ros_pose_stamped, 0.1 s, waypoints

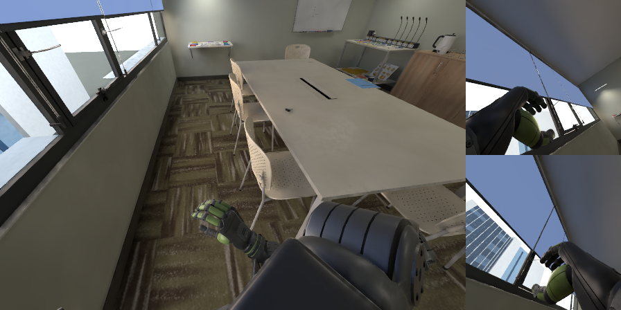R 310 -154 951, 88 43 -19, 21 1 98, 44, tips 15 17 124, 21 76 125, 4 76 126, -13 77 122, -28 79 110. L 312 149 954, 89 -42 -18, -20 0 -98, 44, tips 15 -17 124, 21 -76 126, 4 -76 125, -13 -77 121, -28 -79 109. Base. Head -43 41. Camera 73 -59 1401, 56 -51 -66, -68 -73 -1
right_pose: {position: {x: 0.3104, y: -0.1536, z: 0.9513}, orientation: {x: 0.437, y: 0.636, z: 0.553, w: 0.316}}
right_gripper: {position: 0.0443}
right_thumb: {thumb_x: 0.0151, thumb_y: 0.0171, thumb_z: 0.1241}
right_index: {index_x: 0.0209, index_y: 0.0765, index_z: 0.1255}
right_middle: {middle_x: 0.0038, middle_y: 0.0763, middle_z: 0.1255}
right_ring: {ring_x: -0.0126, ring_y: 0.0767, ring_z: 0.1218}
right_little: {little_x: -0.0280, little_y: 0.0790, little_z: 0.1095}
left_pose: {position: {x: 0.3123, y: 0.1492, z: 0.9543}, orientation: {x: -0.440, y: 0.631, z: -0.554, w: 0.318}}
left_gripper: {position: 0.0445}
left_thumb: {thumb_x: 0.0147, thumb_y: -0.0170, thumb_z: 0.1242}
left_index: {index_x: 0.0211, index_y: -0.0765, index_z: 0.1256}
left_middle: {middle_x: 0.0040, middle_y: -0.0764, middle_z: 0.1254}
left_ring: {ring_x: -0.0127, ring_y: -0.0768, ring_z: 0.1214}
left_little: {little_x: -0.0278, little_y: -0.0792, little_z: 0.1089}
base: {forward: 0.0000, left: 0.0000, turn_left: 0.000}
head: {pan: -0.749, tilt: 0.719}

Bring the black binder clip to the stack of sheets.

right_pose: {position: {x: 0.3130, y: -0.1533, z: 0.9507}, orientation: {x: 0.438, y: 0.636, z: 0.550, w: 0.317}}
right_gripper: {position: 0.0447}
right_thumb: {thumb_x: 0.0152, thumb_y: 0.0171, thumb_z: 0.1241}
right_index: {index_x: 0.0211, index_y: 0.0775, index_z: 0.1255}
right_middle: {middle_x: 0.0039, middle_y: 0.0761, middle_z: 0.1254}
right_ring: {ring_x: -0.0125, ring_y: 0.0764, ring_z: 0.1217}
right_little: {little_x: -0.0278, little_y: 0.0784, little_z: 0.1094}
left_pose: {position: {x: 0.3149, y: 0.1495, z: 0.9534}, orientation: {x: -0.440, y: 0.632, z: -0.554, w: 0.316}}
left_gripper: {position: 0.0448}
left_thumb: {thumb_x: 0.0143, thumb_y: -0.0166, thumb_z: 0.1245}
left_index: {index_x: 0.0211, index_y: -0.0767, index_z: 0.1255}
left_ring: {ring_x: -0.0127, ring_y: -0.0770, ring_z: 0.1215}
left_little: {little_x: -0.0278, little_y: -0.0792, little_z: 0.1088}
base: {forward: 0.0133, left: 0.0011, turn_left: -0.016}
head: {pan: -0.746, tilt: 0.719}
